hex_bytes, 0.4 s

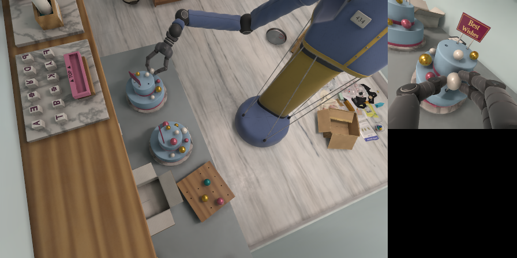R -173 1090 761, -51 53 -68, -86 -32 40, 22, tips 0 -22 175, 15 21 177, -15 24 177. Base. Camera 1262, 7 94 33, 100 -7 0

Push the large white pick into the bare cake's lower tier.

6D579B8C3800800800F3680080E7F380080080080080F80F800800800
